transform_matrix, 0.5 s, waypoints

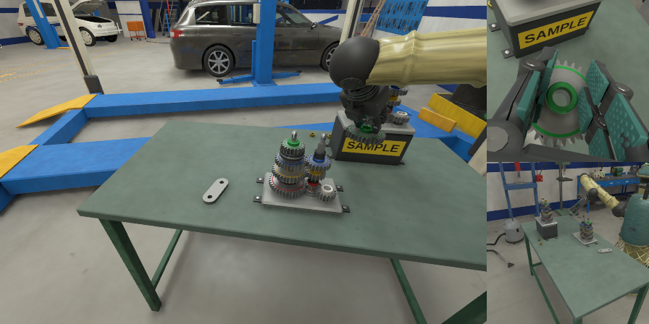R 585 -444 248, 35 -65 -67, -88 -47 1, 32. Base. Head -11 35. Camera 137 -19 483, 80 -16 -58, -20 -98 0
matrix: 0.322 -0.881 0.346 0.585 -0.590 -0.473 -0.654 -0.444 0.740 0.006 -0.672 0.248; gripper: 0.032
base: 0.000 0.000 0.000
head: -0.198 0.615

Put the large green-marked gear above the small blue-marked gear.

matrix: 0.505 -0.660 0.557 0.587 -0.444 -0.751 -0.488 -0.324 0.740 -0.001 -0.672 0.281; gripper: 0.022
